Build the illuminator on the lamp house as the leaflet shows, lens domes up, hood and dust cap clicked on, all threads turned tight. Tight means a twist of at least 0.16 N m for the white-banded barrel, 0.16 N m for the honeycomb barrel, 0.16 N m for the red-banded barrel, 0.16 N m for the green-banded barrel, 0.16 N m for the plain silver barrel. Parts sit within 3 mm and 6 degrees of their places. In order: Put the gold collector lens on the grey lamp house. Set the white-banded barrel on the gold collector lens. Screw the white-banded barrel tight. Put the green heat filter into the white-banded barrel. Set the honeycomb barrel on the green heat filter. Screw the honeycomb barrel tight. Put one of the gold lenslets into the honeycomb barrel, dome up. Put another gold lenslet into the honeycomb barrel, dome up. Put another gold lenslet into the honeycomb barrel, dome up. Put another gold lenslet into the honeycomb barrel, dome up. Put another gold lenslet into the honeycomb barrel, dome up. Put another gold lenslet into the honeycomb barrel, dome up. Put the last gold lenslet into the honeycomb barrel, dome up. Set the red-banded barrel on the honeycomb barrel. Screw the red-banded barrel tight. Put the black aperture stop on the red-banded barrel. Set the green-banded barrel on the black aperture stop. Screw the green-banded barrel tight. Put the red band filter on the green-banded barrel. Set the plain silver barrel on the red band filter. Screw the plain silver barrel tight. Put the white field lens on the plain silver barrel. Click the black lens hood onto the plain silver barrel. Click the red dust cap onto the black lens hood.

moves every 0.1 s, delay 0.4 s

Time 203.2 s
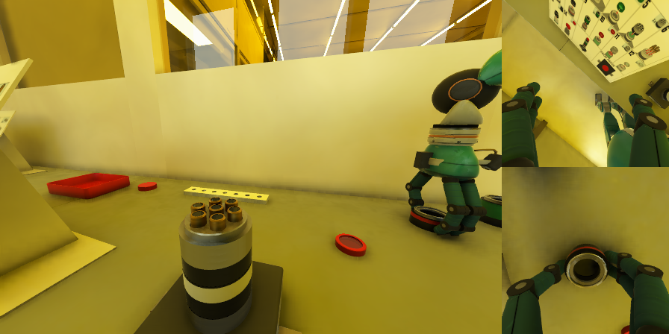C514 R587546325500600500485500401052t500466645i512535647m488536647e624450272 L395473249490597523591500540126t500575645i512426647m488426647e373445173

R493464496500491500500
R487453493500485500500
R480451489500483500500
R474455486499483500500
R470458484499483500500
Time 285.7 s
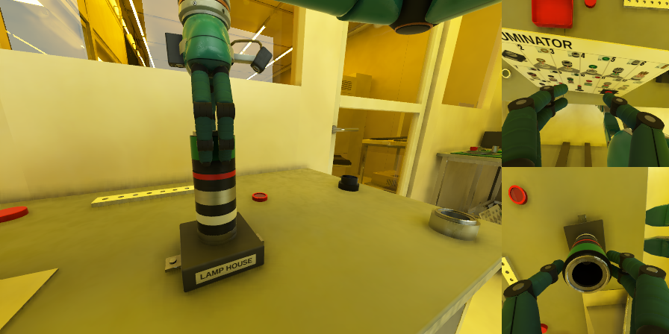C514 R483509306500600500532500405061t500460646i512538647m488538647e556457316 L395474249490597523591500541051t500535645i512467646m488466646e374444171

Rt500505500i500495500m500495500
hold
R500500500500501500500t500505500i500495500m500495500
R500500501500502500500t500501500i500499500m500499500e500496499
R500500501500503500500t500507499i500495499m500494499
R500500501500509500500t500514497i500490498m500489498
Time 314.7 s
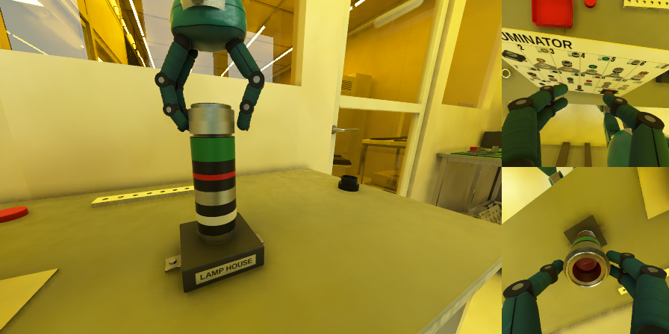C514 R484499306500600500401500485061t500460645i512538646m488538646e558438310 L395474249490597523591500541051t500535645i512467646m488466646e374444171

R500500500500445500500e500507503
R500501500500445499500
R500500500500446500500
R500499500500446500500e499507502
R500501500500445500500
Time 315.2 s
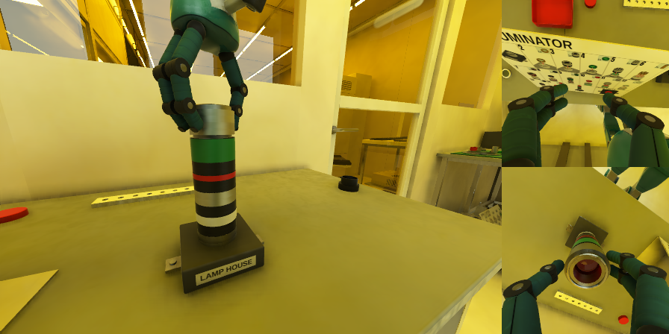C514 R484499306499600500463500407061t500460645i512538646m488538646e558444312 L395475249490597523591500541051t500535645i512467646m488466646e374445171

R499500500500445500500
R500502500500449499500e498508503
R500500500500469500500
R500499500500490500500
hold
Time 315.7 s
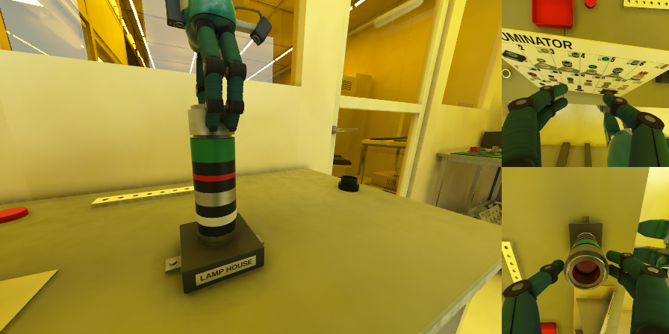C514 R484500306500600500562500422061t500460645i512538646m488538646e557449314 L395475249490597523591500541051t500535645i512467646m488466646e374444171

R500500499500500500500
Rt500504500i500496500m500496500
Rt500505500i500495500m500495500
Rt500505500
R500500500500501500500t500499500i500495500m500495500
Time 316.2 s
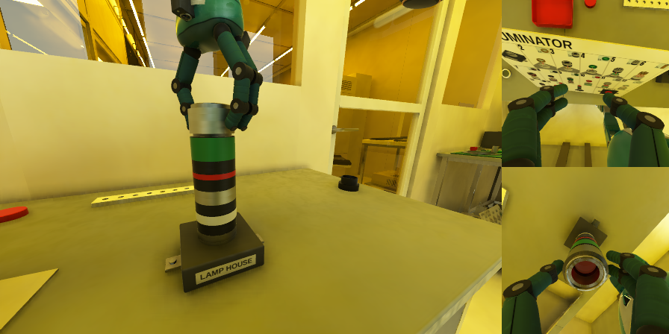C514 R484499306500600500587500450061t500460645i512538646m488538646e557449314 L395474249490597523591500541051t500535645i512467646m488466646e374444171

R500500500500502500500t500501500i500499500m500500501
R500500500500503500500t500508499i500496500m500495500
R500500500500509500500t500516497i500491498m500491498
R500500500500527500500t500520495i500487497m500486497
R500500500500545500500t500518496e502491497
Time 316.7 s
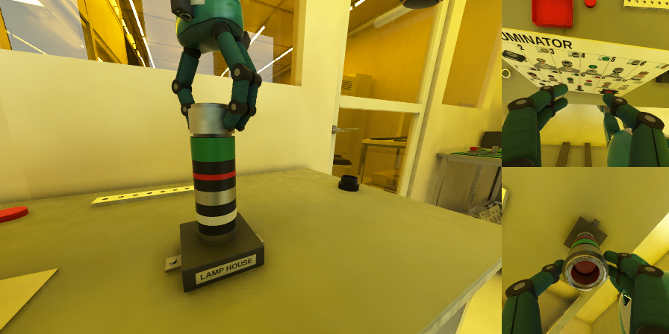C514 R484499306500600500586500450055t500462646i512534646m488534646e557449314 L395474249490597523591500541051t500535645i512467646m488466646e374444171

R501500500500552500500t500519496i500486497m500485497
R500500500501554500500
R500499501501555500500e501491497
R500499501500554501500
R500499501500554501500e501490496
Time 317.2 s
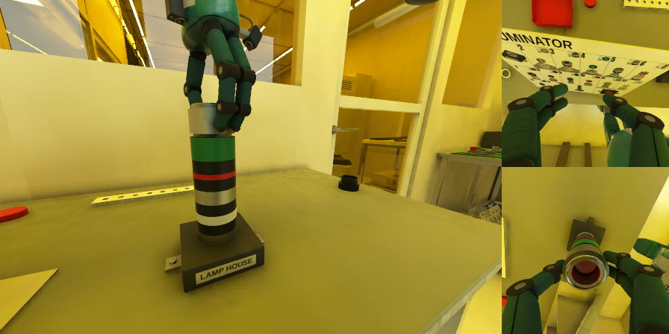C514 R484500306500600500552500414052t500465645i512533646m488534646e558447313 L395474249490597523591500541051t500535645i512467646m488466646e374444171

R500499501501554500500
R500499501501554500500
R500499502500554500500e501490496
R500499502500555500500
R500499502501554500500e499489495
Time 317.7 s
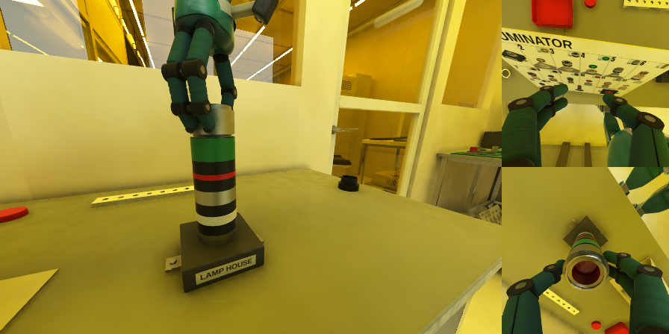C514 R484500306500600500453500412052t500465645i512533646m488534646e558442312 L395475249490597523591500541051t500535645i512467646m488466646e374444171

R500499502501554500500
R501499503501554500500e501487494
R501499503501555500500
R501499503501555500500
R501499503501554500500e499490494
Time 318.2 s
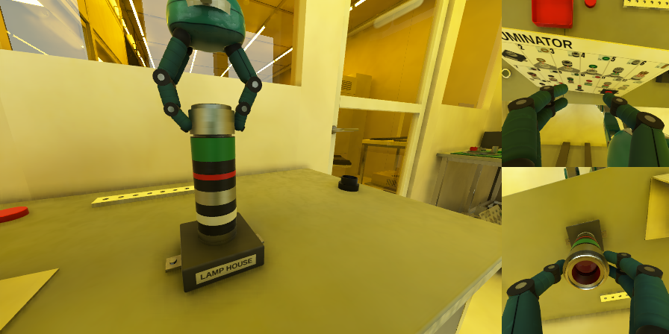C514 R484500306500600499401500485052t500465645i512533646m488534646e558438310 L395474249490597523591500541051t500535645i512467646m488466646e374444171

R502499503500554500500
R502499503500555500500e500488493
R502499503501555500500
R502499502501554500500
R503499502500554500500e499486491
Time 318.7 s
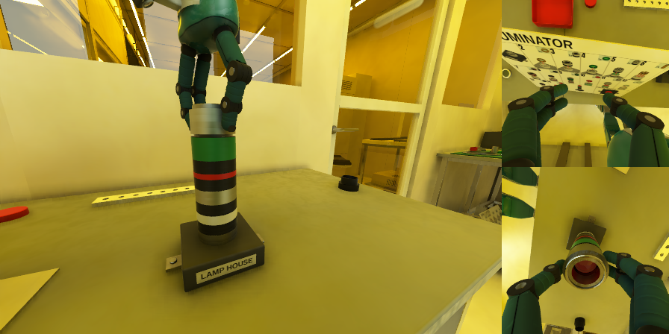C514 R483499306500600500445500584052t500465645i512533646m488534646e557431307 L395474249490597523591500541051t500535645i512467646m488466646e374444172

R503499502500554500500
R502499501501551500500
R502499501501531499500
R502499501500511499500
hold
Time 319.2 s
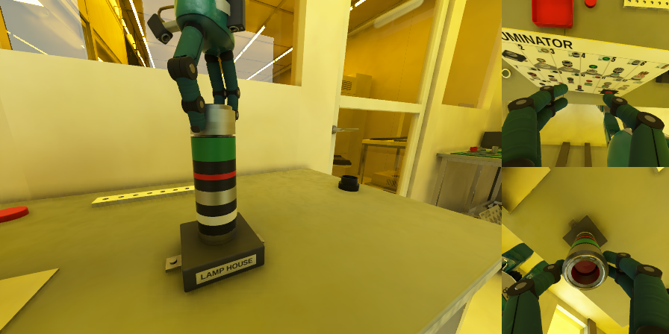C514 R483500306499600499544501590052t500464646i512532646m488533647e556424302 L395475249490597523591500541051t500535645i512467646m488466646e374444171

hold
R501500500500500500500
hold
hold
hold
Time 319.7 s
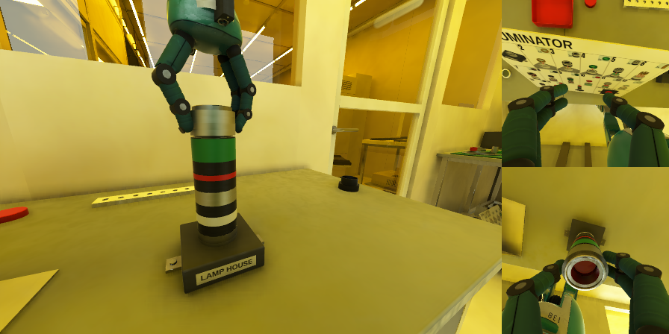C514 R483500306500600499575501566052t500464646i512532646m488533646e556423301 L395475249490597523591500541051t500535645i512467646m488466646e374444171

R500500500500500500500
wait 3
R501499500500499500500t500514497i500491499m500490498
R502499501501498499500t500504500i500497500m500497500
R502499501501496499500t500499500i500501500m500501500
R502500500500491500500t500498500i500503500m500503500
R502500500500473500500t500498500i500504500m500504500
R501500500500455500500t500498500i500504500m500504500
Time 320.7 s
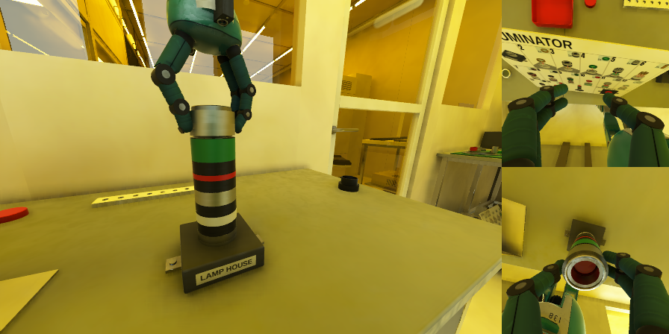C514 R483500306499600499575501566052t500464646i512532646m488533646e556423301 L395475249490597523591500541051t500535645i512467646m488466646e374444171

R500500501500447500500e502509506
R500500501500446499500
R499500500500446499500
R500501500499445500500i500501500m500501500
R500500500499445500500t500501500e503510506
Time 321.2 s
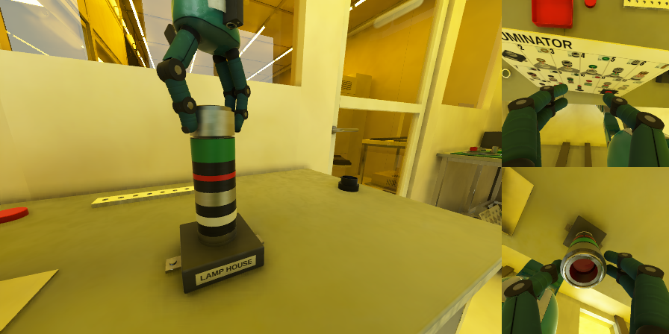C514 R484500306499600500533500594060t500459646i512536647m488537647e557427304 L395475249490597523591500541051t500535645i512467646m488466646e374444171

R500500500500446500500i500501500
R500500499500446500500i500501500
R500501499500445500500e501510505
R500500500500445500500i500501500
R500499500500446499500
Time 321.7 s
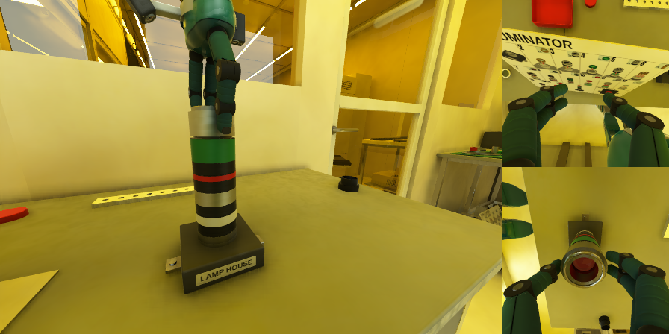C514 R484500306500600500444500583062t500459646i512537646m488538647e558432307 L395475249490597523591500541051t500535645i512467646m488466646e374444171

R500500500500446499500e500508504
R499500500499446500500
R500500500499446500500
R500500500500446500500e500508503
R500501500500445500500
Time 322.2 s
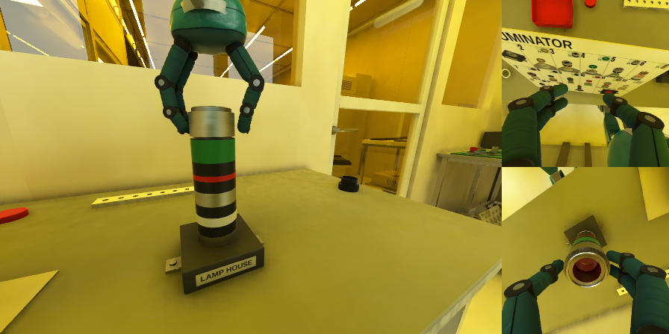C514 R484500306500600500401500483062t500460646i512538646m488538647e558439310 L395475249490597523591500541051t500535645i512467646m488466646e374445171

R500500500500445500500
R500501500500446499500e499508503
R500500500500446500500
R500499500500446500500
R500501500500445500500e498508503
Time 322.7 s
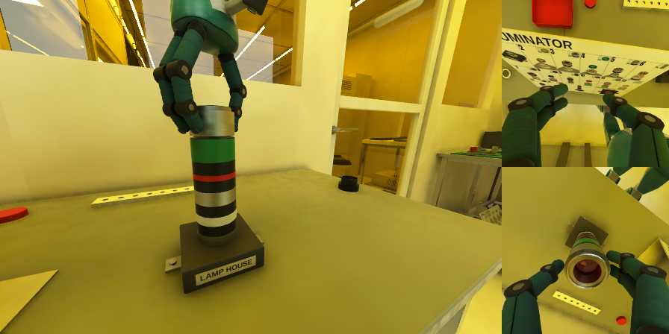C514 R484500306499600500465499406062t500460646i512538646m488538647e558445313 L395475249490597523591500541051t500535645i512467646m488466646e374444171

R500500500500446500500
R500500499500450500500
R500500499500469500500
R500500500500489500500
R500500500500498500500
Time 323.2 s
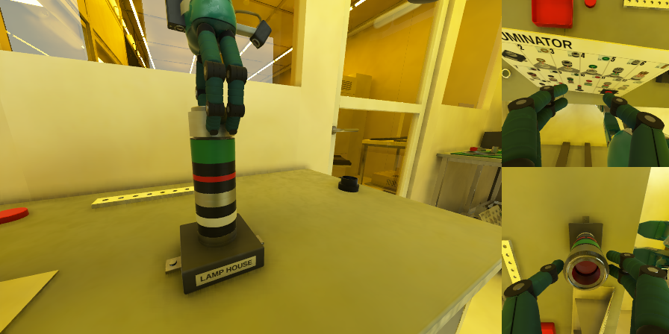C514 R484500306500600500555500416062t500460646i512538646m488538647e558448314 L395475249490597523591500541051t500535645i512467646m488466646e374444171

hold
Rt500504500i500496500m500496500
Rt500505500i500495500m500495500
R500500501500501500500t500505500i500495500m500495500
Rt500500499i500495500m500495500
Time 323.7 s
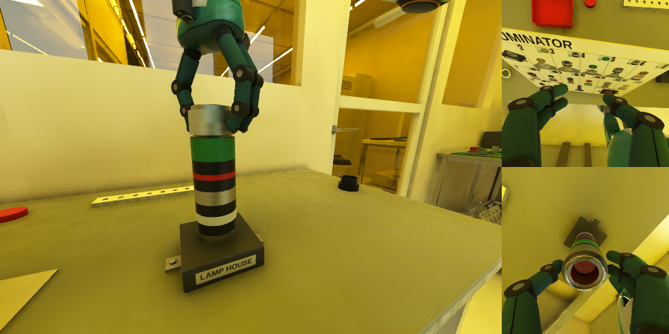C514 R484500306500600500588500452062t500460646i512538646m488538647e557451315 L395474249490597523591500541051t500535645i512467646m488466646e374444171

R500500500500502500500t500501499i500499500m500499500
R500500500500504500500t500508498i500495499m500495499
R500500500500509500500t500516497i500491498m500490498e500494498
R500500500500526500500t500520496i500487497m500486497
R500499500500544500500i500488498
R500499500500553500500i500486498m500484497
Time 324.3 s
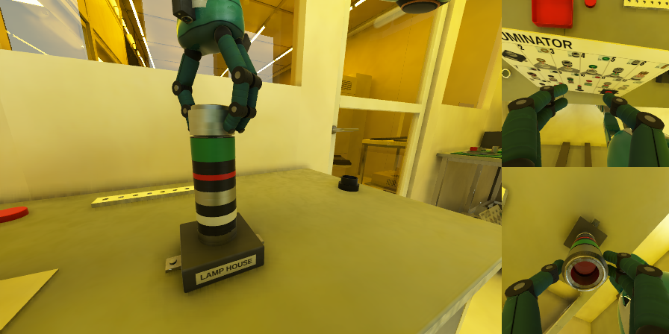C514 R484500306500600500587500450056t500461645i512534647m488534647e557451315 L395474249490597523591500541051t500535645i512467646m488466646e374444171

R499499500501554500500t500518496e502490497
R499499500501554500500
R499499500501555500500i500486497e501489496
R499499501500555501500
R499499502501554501500
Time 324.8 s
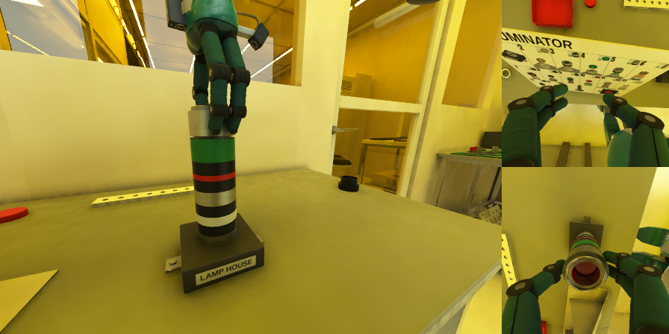C514 R484500306500600500534500406052t500465645i512533646m488534647e558447313 L395475249490597523591500541051t500535645i512467646m488466646e374444171

R499499502501554500500e500489496
R499499502501555500500
R500499503501555500500
R500499503501554500500e500489495
R500499503501554500500
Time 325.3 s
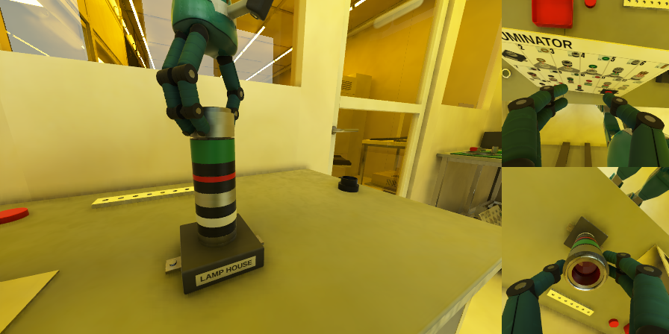C514 R484500306500600500436500423052t500465645i512533646m488534647e558442312 L395475249490597523591500541051t500535645i512467646m488466646e374445171

R501499504501555500500e501487494
R501499504501555500500e501487494
R501499504501555500500e500489495
R502499504500555500500e500490495
R502499504500554500500e500489495
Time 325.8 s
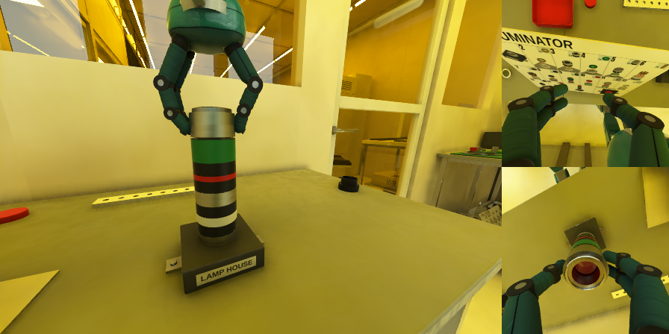C514 R484500305500600500400500505052t500465645i512533646m488534647e558438310 L395475249490597523591500541051t500535645i512467646m488466646e374444171

R503499503501555500500e499488493 Le501499499
R503499503501555500500
R503499502500554500500
R503498502500554499500e499487492
R504499502500554499500
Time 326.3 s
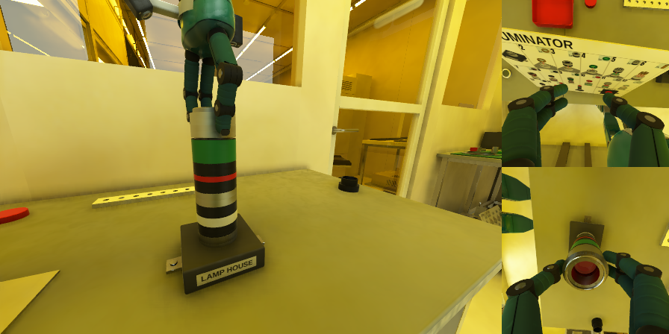C514 R483501306499600500463500593052t500464645i512533646m488534647e557431306 L395475249490597523591500541051t500535645i512467646m488466646e375444171

R503499501501551500500
R503498500501531500500e500490493
R503498500500511499500
R502499500500502499500
hold
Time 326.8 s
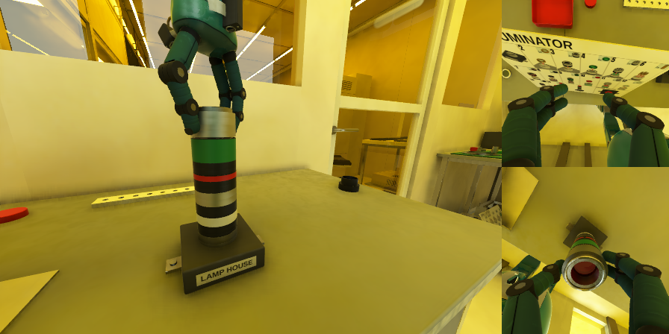C514 R483500306499600500561501579052t500463645i512532646m488533647e556425302 L395475249490597523591500541051t500535645i512467646m488466646e375444171

R501500500500500500500
hold
hold
hold
R500500500500500500500
hold
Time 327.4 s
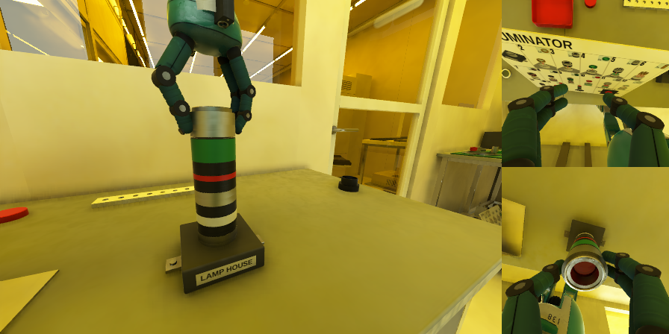C514 R483500306499600500575501566052t500463645i512532646m488533647e556423302 L395475249490597523591500541051t500535645i512467646m488466646e375444171

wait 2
Ri500489497m500487497
R502499500500499500500t500509499i500495499m500494499
R503498500500498499500t500499500i500501500m500500501
R502499500500496499500t500498500i500502500m500502500
R502500499500491500500t500498500i500503500m500503500
R502500499500473500500t500498500i500504500m500504500
R501500500500455499500i500503500m500503500
